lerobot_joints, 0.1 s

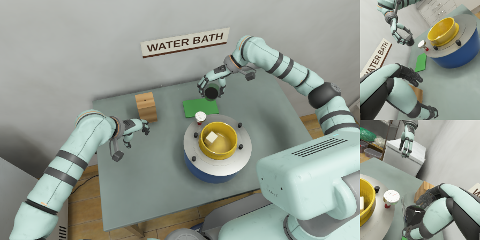R joints 82 44 -44 84 128 -87 15, 539 -34 203, -23 17 -96, 37 93 7, 47, tips 12 6 104, 18 64 105, 3 65 105. L joints 75 95 -54 116 138 -68 -8, 454 257 202, 0 0 -100, -45 89 0, 56, tips 12 -5 105, 18 -73 105, 3 -73 105. Torso joints 200. Base. Camera 93 252 870, 49 -19 -85, -34 -94 1
{"right_j1.pos": 81.6, "right_j2.pos": 44.0, "right_j3.pos": -44.3, "right_j4.pos": 84.1, "right_j5.pos": 128.2, "right_j6.pos": -87.4, "right_j7.pos": 15.0, "right_grip.pos": 58, "right_thumb_x.pos": 12.4, "right_thumb_y.pos": 5.5, "right_thumb_z.pos": 104.4, "right_index_x.pos": 17.5, "right_index_y.pos": 64.5, "right_index_z.pos": 105.1, "right_middle_x.pos": 2.9, "right_middle_y.pos": 65.3, "right_middle_z.pos": 105.3, "left_j1.pos": 75.1, "left_j2.pos": 95.3, "left_j3.pos": -54.0, "left_j4.pos": 116.0, "left_j5.pos": 137.7, "left_j6.pos": -67.9, "left_j7.pos": -7.7, "left_grip.pos": 69, "left_thumb_x.pos": 12.3, "left_thumb_y.pos": -4.8, "left_thumb_z.pos": 104.6, "left_index_x.pos": 18.1, "left_index_y.pos": -73.0, "left_index_z.pos": 105.4, "left_middle_x.pos": 3.3, "left_middle_y.pos": -73.3, "left_middle_z.pos": 105.1, "t1.pos": 200.1, "forward.pos": 0.0, "left.pos": 0.0, "turn_left.pos": 0.0}

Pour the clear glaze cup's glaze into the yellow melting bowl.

{"right_j1.pos": 82.9, "right_j2.pos": 45.5, "right_j3.pos": -44.7, "right_j4.pos": 85.6, "right_j5.pos": 134.2, "right_j6.pos": -93.9, "right_j7.pos": 12.4, "right_grip.pos": 40, "right_thumb_x.pos": 13.7, "right_thumb_y.pos": 17.7, "right_thumb_z.pos": 103.5, "right_index_x.pos": 17.2, "right_index_y.pos": 57.3, "right_index_z.pos": 104.1, "right_middle_x.pos": 3.1, "right_middle_y.pos": 61.5, "right_middle_z.pos": 104.7, "left_j1.pos": 75.1, "left_j2.pos": 95.3, "left_j3.pos": -54.0, "left_j4.pos": 116.0, "left_j5.pos": 137.7, "left_j6.pos": -67.9, "left_j7.pos": -7.7, "left_grip.pos": 69, "left_thumb_x.pos": 12.4, "left_thumb_y.pos": -4.6, "left_thumb_z.pos": 104.6, "left_index_x.pos": 18.0, "left_index_y.pos": -73.2, "left_index_z.pos": 105.4, "left_middle_x.pos": 3.3, "left_middle_y.pos": -73.5, "left_middle_z.pos": 105.1, "t1.pos": 200.2, "forward.pos": 0.0, "left.pos": 0.0, "turn_left.pos": 0.0}
